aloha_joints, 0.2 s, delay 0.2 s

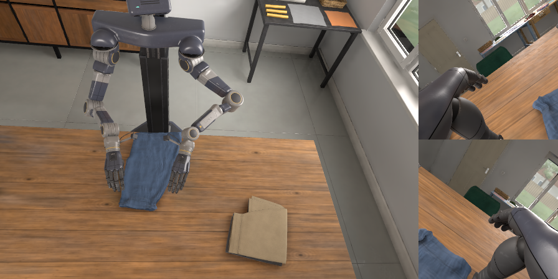R joints 24 37 -49 88 8 -47 26, 658 -78 907, 48 17 -86, 85 15 50, 96, tips 15 -12 123, 21 106 124, 4 106 125, -13 106 121, -28 105 102. L joints 48 70 -94 89 16 -32 65, 659 152 907, 48 -17 -86, -85 15 -50, 96, tips 15 12 123, 21 -106 124, 4 -106 125, -12 -107 121, -28 -104 102. Torso joints 530. Base. Camera 1222 172 2044, -58 11 -81, 2 99 12
[0.843, 1.216, -1.648, 1.547, 0.281, -0.560, 1.130, 1.00, 0.015, 0.012, 0.123, 0.021, -0.106, 0.124, 0.004, -0.106, 0.125, -0.012, -0.107, 0.121, -0.028, -0.104, 0.102, 0.412, 0.654, -0.859, 1.528, 0.146, -0.815, 0.455, 1.00, 0.015, -0.012, 0.123, 0.021, 0.106, 0.124, 0.004, 0.106, 0.125, -0.013, 0.106, 0.121, -0.028, 0.105, 0.102, 0.530, 0.000, 0.000, 0.000]

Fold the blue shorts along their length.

[0.840, 1.216, -1.648, 1.541, 0.284, -0.557, 1.129, 1.00, 0.015, 0.012, 0.123, 0.021, -0.106, 0.124, 0.004, -0.106, 0.125, -0.012, -0.107, 0.121, -0.028, -0.105, 0.102, 0.409, 0.657, -0.859, 1.522, 0.146, -0.812, 0.456, 1.00, 0.015, -0.012, 0.123, 0.021, 0.106, 0.125, 0.004, 0.106, 0.125, -0.013, 0.106, 0.121, -0.028, 0.104, 0.102, 0.530, -0.109, 0.019, 0.000]
